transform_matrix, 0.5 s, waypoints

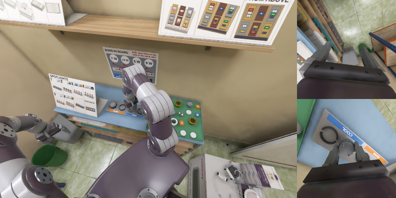R 428 -263 72, -2 0 -100, 11 99 0, 48. L 536 229 130, 0 0 -100, 0 100 0, 94. Base. Head -42 53. Camera -1 -50 811, 45 -41 -80, -67 -74 0
right matrix: -0.993 0.114 -0.017 0.428 0.114 0.993 0.002 -0.263 0.017 0.000 -1.000 0.072; gripper: 0.048
left matrix: -1.000 0.000 -0.001 0.536 0.000 1.000 0.002 0.229 0.001 0.002 -1.000 0.130; gripper: 0.094
base: 0.000 0.000 0.000
head: -0.738 0.921

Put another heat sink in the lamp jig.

right matrix: -0.959 -0.284 -0.010 0.519 -0.285 0.959 0.005 -0.224 0.008 0.008 -1.000 0.075; gripper: 0.042
left matrix: -1.000 0.000 -0.001 0.536 0.000 1.000 0.001 0.229 0.001 0.001 -1.000 0.130
base: 0.000 0.000 0.001
head: -0.735 0.920
